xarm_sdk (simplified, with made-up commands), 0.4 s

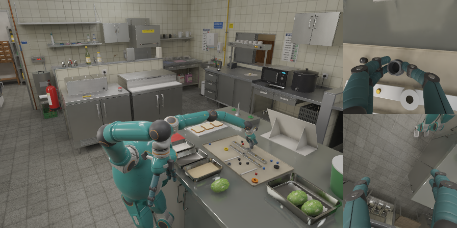R 385 -456 444, 0 0 -100, 0 100 0, 126, tips 0 -75 146, 12 74 147, -12 74 147. L 531 746 62, 17 49 -85, 85 -51 -12, 22, tips 0 12 145, 12 -28 147, -12 -28 149. Base. Camera 732 -1005 1003, -45 81 -38, 88 48 -1
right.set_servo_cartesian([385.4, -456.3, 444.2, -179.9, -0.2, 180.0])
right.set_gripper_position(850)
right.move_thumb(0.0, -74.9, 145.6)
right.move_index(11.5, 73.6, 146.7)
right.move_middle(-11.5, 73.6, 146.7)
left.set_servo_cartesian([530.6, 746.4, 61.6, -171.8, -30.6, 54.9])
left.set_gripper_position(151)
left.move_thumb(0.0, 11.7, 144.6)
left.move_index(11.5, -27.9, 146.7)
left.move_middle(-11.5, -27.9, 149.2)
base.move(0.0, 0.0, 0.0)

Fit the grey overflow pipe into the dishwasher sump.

right.set_servo_cartesian([385.3, -456.3, 444.1, -179.9, -0.2, 180.0])
left.set_servo_cartesian([530.7, 746.8, 88.8, -171.8, -30.6, 55.0])
left.set_gripper_position(53)
left.move_thumb(0.0, 3.8, 141.3)
left.move_index(11.5, -27.7, 146.7)
left.move_middle(-11.5, -16.0, 146.7)
base.move(-0.2, 0.1, 0.0)
